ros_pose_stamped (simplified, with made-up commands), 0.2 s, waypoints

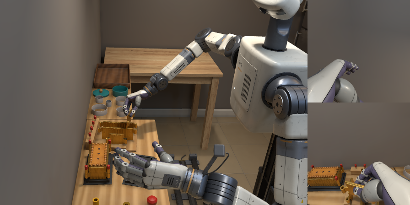R 503 -375 168, 24 63 -74, 95 -30 5, 0, tips 15 42 124, 20 56 123, 4 58 126, -13 57 121, -28 63 109. L 518 317 474, 52 -85 3, -84 -52 -19, 96, tips 15 12 123, 21 -106 124, 4 -106 125, -13 -107 122, -28 -104 102. Base. Camera 575 958 953, -12 -87 -47, -99 11 6
right_pose: {position: {x: 0.5027, y: -0.3751, z: 0.1683}, orientation: {x: -0.746, y: -0.562, z: -0.302, w: 0.192}}
right_gripper: {position: 0.0000}
right_thumb: {thumb_x: 0.0153, thumb_y: 0.0423, thumb_z: 0.1238}
right_index: {index_x: 0.0200, index_y: 0.0560, index_z: 0.1235}
right_middle: {middle_x: 0.0041, middle_y: 0.0576, middle_z: 0.1256}
right_ring: {ring_x: -0.0127, ring_y: 0.0566, ring_z: 0.1208}
right_little: {little_x: -0.0276, little_y: 0.0627, little_z: 0.1091}
left_pose: {position: {x: 0.5180, y: 0.3169, z: 0.4738}, orientation: {x: 0.571, y: -0.396, z: 0.657, w: 0.291}}
left_gripper: {position: 0.0960}
left_thumb: {thumb_x: 0.0150, thumb_y: 0.0120, thumb_z: 0.1231}
left_index: {index_x: 0.0211, index_y: -0.1056, index_z: 0.1242}
left_middle: {middle_x: 0.0040, middle_y: -0.1062, middle_z: 0.1253}
left_ring: {ring_x: -0.0126, ring_y: -0.1069, ring_z: 0.1215}
left_little: {little_x: -0.0281, little_y: -0.1044, little_z: 0.1022}
base: {forward: 0.0000, left: 0.0000, turn_left: 0.000}

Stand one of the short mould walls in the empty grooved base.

right_pose: {position: {x: 0.4984, y: -0.3707, z: 0.1682}, orientation: {x: -0.730, y: -0.581, z: -0.296, w: 0.204}}
right_thumb: {thumb_x: 0.0179, thumb_y: 0.0575, thumb_z: 0.1177}
right_index: {index_x: 0.0205, index_y: 0.0432, index_z: 0.1175}
right_middle: {middle_x: 0.0041, middle_y: 0.0572, middle_z: 0.1251}
right_ring: {ring_x: -0.0125, ring_y: 0.0549, ring_z: 0.1201}
left_pose: {position: {x: 0.5176, y: 0.3169, z: 0.4738}, orientation: {x: 0.571, y: -0.396, z: 0.657, w: 0.292}}
base: {forward: 0.0000, left: -0.0002, turn_left: 0.000}
